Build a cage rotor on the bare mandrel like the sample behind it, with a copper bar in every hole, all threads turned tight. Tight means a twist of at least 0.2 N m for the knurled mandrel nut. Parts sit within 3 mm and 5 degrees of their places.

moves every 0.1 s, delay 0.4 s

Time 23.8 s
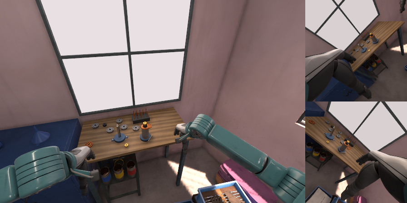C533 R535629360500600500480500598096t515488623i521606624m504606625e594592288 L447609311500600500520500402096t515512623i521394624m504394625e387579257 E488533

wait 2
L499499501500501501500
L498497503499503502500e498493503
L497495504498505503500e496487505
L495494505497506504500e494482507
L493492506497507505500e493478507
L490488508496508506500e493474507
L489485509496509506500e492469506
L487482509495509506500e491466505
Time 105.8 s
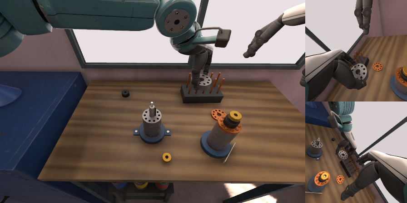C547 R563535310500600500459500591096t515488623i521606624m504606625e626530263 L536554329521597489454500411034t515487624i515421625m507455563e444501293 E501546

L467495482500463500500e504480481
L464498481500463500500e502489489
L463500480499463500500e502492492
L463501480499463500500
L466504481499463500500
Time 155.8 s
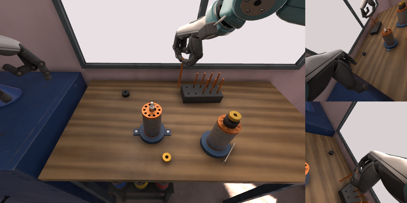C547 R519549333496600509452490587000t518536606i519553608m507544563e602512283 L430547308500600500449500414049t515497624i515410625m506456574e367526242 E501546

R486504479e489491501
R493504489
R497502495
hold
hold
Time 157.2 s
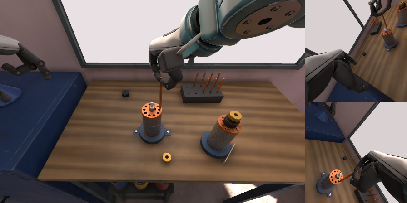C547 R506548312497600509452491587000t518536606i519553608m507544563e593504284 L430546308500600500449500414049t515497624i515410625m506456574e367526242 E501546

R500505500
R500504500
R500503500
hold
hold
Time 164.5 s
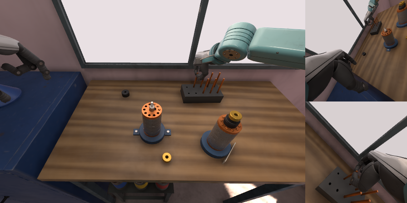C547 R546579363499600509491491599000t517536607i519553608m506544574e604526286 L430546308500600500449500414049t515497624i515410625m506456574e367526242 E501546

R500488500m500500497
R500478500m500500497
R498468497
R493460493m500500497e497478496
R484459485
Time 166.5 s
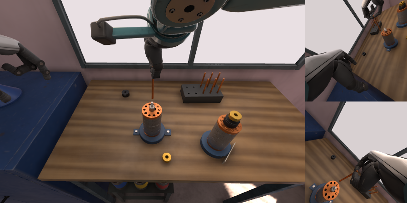C546 R499546317500600509491491599000t518536606i519553608m506545562e574497287 L430546308500600500449500414049t515497624i515410625m506456574e368526242 E501546

hold
hold
hold
hold
hold
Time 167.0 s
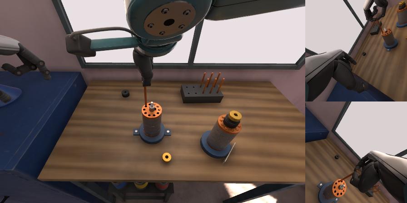C547 R497548315500600509491491599000t518536606i519553608m506545562e572497287 L430546308500600500449500414049t515497624i515410625m506456574e367526242 E501546

hold
R500501500
R500502501
R499504501
R499505501
R500505500
R500504500
R500503500
R500503500
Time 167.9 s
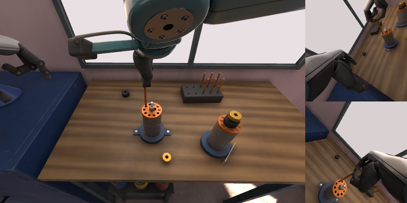C547 R496549315500600509491491599000t518536606i519553608m506545562e572497288 L430546308500600500449500414049t515497624i515410625m506456574e367526242 E501546

hold
hold
hold
R500502500t502506498
R500504500t502507497i501494496
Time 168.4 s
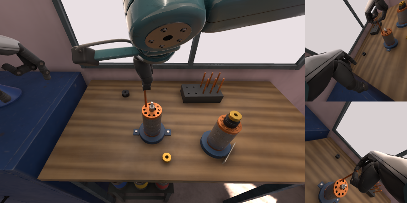C547 R496551315500600509491491599000t518536606i519553608m506545562e572498288 L430546308500600500449500414049t515497624i515410625m506456574e367526242 E501546

R500509500501500500500
R500514499i501494497
R500519499
R500523500
R500527500
R500529500e496510506
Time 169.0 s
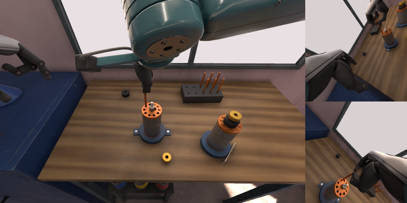C547 R496555315500600509491491599000t518537606i519553608m506545562e572500289 L430546308500600500449500414049t515497624i515410625m506456574e367526242 E501546

R500525500
R500519500
R500512500
R500507500
hold
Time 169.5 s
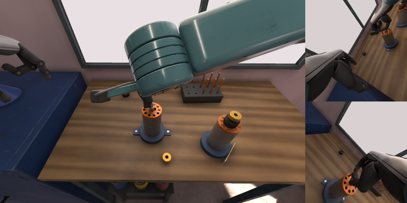C547 R497568315500600509491491599000t518537606i520553608m506545562e570505293 L430546308500600500449500414049t515497624i515410625m506456574e367526242 E501546

hold
R500500500
hold
Rt501505498i501495497
Rt500502499i500498499
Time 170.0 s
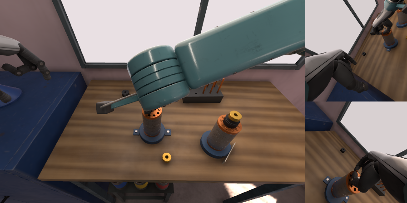C547 R496572315500600510491491599000t518537606i520553608m506545562e569507294 L430546308500600500449500414049t515497624i515410625m506456574e367526242 E501546

R500501500t500499500i500501500
R500500500t500498500
R500499500t500498500i500502500
R500496500t500497500i500502500
R500492500t500495500i499507500m500499502
R501482501500498500500t500494500i499509499m500499506
R504474503500496500500t499497500i498507499
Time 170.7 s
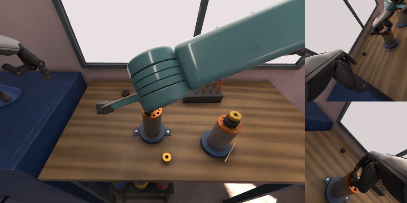C547 R496572315500600509491491599000t518535606i520554608m506545562e569507294 L430546308500600500449500414049t515497624i515410625m506456574e367526242 E501546

R515474509500491500500t499500500m500500506
R527480517500486500500i499501500m500500506
R541493527500483501500t500501500m500500505e558514486
R549505533500482501500m500499503e564523482
R553513535500482500500m500500502e560528479
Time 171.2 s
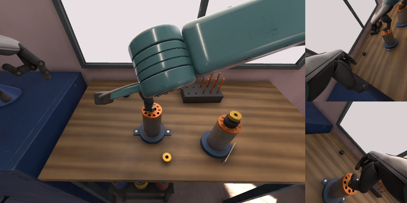C546 R498564316500600510487490599009t518529606i518563608m506544568e576504291 L430546308500600500449500414049t515497624i515410625m506456574e368526242 E501546

R554515535500482500500e549530478
R554516536500482500500e539527479
R553515536500482500500
R550514534501483499500
R546514530501484499500
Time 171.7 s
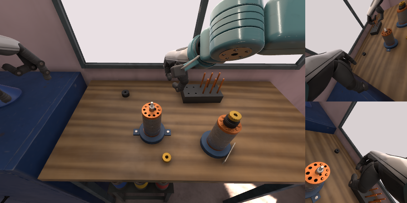C546 R521564332496600509457491590008t517530606i518564608m506543573e606516282 L430547308500600500449500414049t515497624i515410625m506456574e367526242 E501546

R537513525500487500500
R527510518500490500500
R516507510501494499500
R507505505501497499500
R502502502
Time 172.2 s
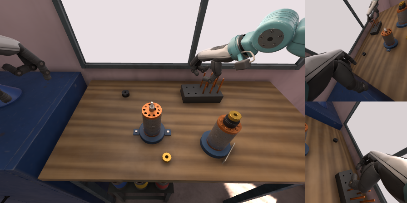C547 R547571349493600507432490573008t517530606i518564608m506544574e616528276 L430546308500600500449500414049t515497624i515410625m506456574e367526242 E501546

hold
hold
hold
hold
hold
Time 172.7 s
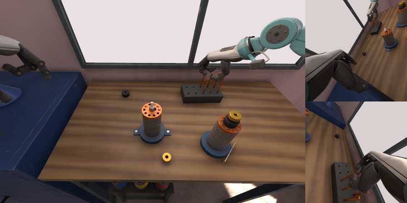C547 R553574354493600507427490567008t518530606i518564608m506544574e616530276 L430546308500600500449500414049t515497624i515410625m506456574e367526242 E501546

R500502500
R500505500
R500510500
R500512500
R500510500
R500507500499500500500
hold
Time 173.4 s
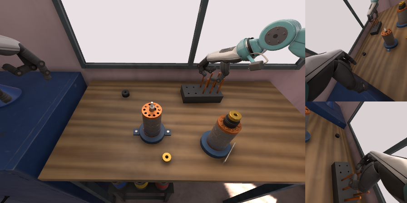C547 R553576354493600507427490567008t517530606i518564608m506544574e616531277 L430546308500600500449500414049t515497624i515410625m506456574e367526242 E501546

hold
hold
Rt500505500i500495500
hold
Ri501495500
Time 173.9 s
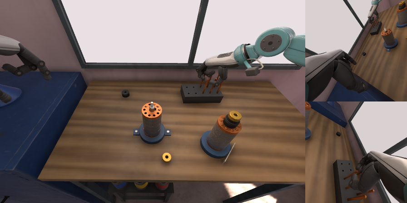C547 R553580354493600506427491568008t518530606i518564608m506544574e616533277 L430546308500600500449500414049t515497624i515410625m506456574e367526242 E501546

Ri501495500
Rt500501500i501495500
Rt500501500i500495500
Rt500502500i500495500
Rt500499500i500499500
Rt500501498i500498498
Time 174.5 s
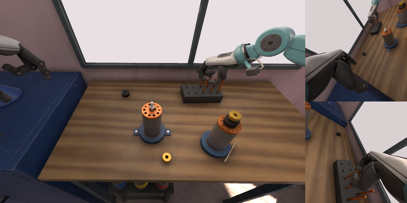C547 R553580354493600506427491567000t518536606i519556608m506544574e616533277 L430546308500600500449500414049t515497624i515410625m506456574e367526242 E501546

Rt501503497i501497497m500500497
Rt501505497i501496497
Rm500500497
R500498500t501505498i501495498m500500497
R500496500m500500497
R500488500m500500497e500492499
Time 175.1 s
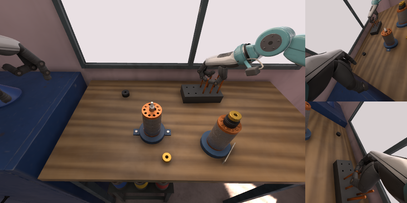C547 R553580354493600506427491567000t518536605i519553607m507544572e616533277 L430546308500600500449500414049t515497624i515410625m506456574e367526242 E501546

R500478500t500505498m500500497
R499466500m500500497
R498455499
R491451494500501500500m500500497
R480455486500502499500e495475498
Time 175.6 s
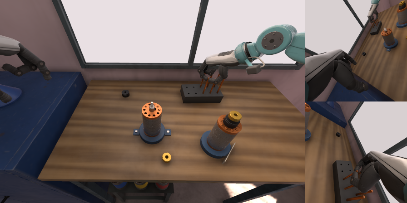C547 R553576353493600506427491568000t518536605i520553607m507544568e616530277 L430546308500600500449500414049t515497624i515410625m506456574e367526242 E501546

R468463477500502499500e493474498
R458472470500502500500m500501499e491476500
R452478467500502500500
R450480466500502500500
R450481465500502500500
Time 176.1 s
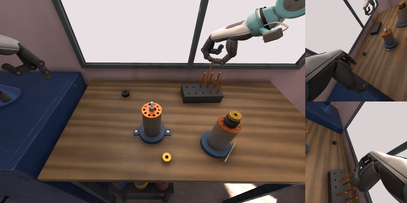C547 R547553349494600506428491569000t517536605i520553607m507544564e613519276 L430546308500600500449500414049t515497624i515410625m506456574e367526242 E501546

R450482465500502500500e477474505
R450485465500502500500e472472505
R449489465500502501500e468473505
R452497467500502501500
R459508470500502500500
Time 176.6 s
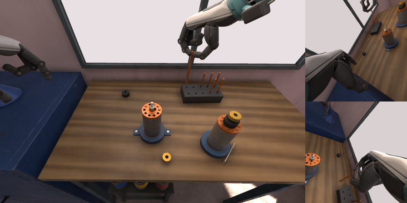C547 R522542332495600507431491572000t517536605i520553607m507545563e604506279 L430547308500600500449500414049t515497624i515410625m506456574e367526242 E501546

R470518479
R483523489499501501500
R494520496499501501500
R499513498
R500506499
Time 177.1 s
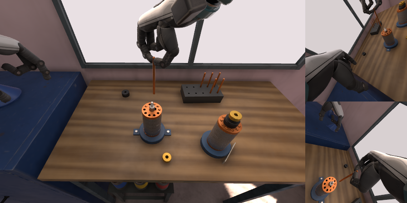C546 R498540314496600508433491574000t517536605i520553607m507545563e588496282 L430546308500600500449500414049t515497624i515410625m506456574e368526242 E501546

R500502500
hold
hold
hold
hold
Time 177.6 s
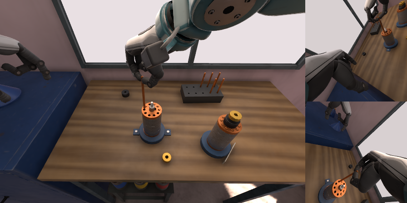C546 R495548312495600507434491575000t517536605i520553607m507545563e587497284 L430546308500600500449500414049t515497624i515410625m506456574e368526242 E501546

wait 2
R500501500
R499502501e498497499
R499504501
R499505500
R500506500
R500504500
R500503500
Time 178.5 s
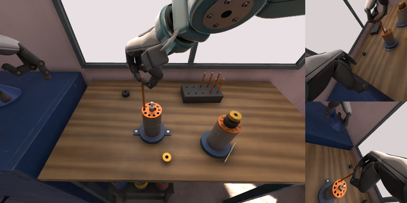C546 R495549313495600507434491575000t517536605i520553607m507545563e586497283 L430546308500600500449500414049t515497624i515410625m506456574e367526242 E501546

R500502500
hold
hold
hold
R500502500
